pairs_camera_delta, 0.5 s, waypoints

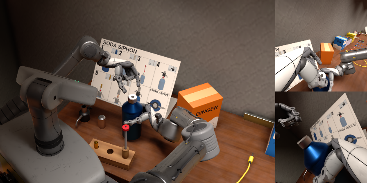R -41 97 1578, -96 7 27, 16 -63 76, 77, tips 10 -1 133, 25 94 136, 7 91 137, -10 95 132. L -26 -20 1477, 35 93 14, -76 37 -53, 34, tips 13 -16 134, 16 -85 136, 7 -47 80, -11 -43 71. Base. Camera 1212, 3 -77 -64

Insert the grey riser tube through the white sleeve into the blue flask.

R: position x=+0 y=-1 z=-1 rotation rx=+0.0 ry=+0.2 rz=-0.2 grip=-15 thumb thumb_x=-9 thumb_y=+31 thumb_z=-2 index index_x=-1 index_y=-19 index_z=+0 middle middle_x=+0 middle_y=-25 middle_z=-6 ring ring_x=+0 ring_y=-6 ring_z=+0 | L: position x=-40 y=+65 z=-84 rotation rx=-4.8 ry=+3.4 rz=-4.6 grip=-1 thumb thumb_x=+0 thumb_y=-1 thumb_z=+0 index index_x=+0 index_y=+0 index_z=+0 middle middle_x=+0 middle_y=+0 middle_z=+0 ring ring_x=+0 ring_y=+0 ring_z=+0 | base forward=+0 left=+0 turn_left=+0.0
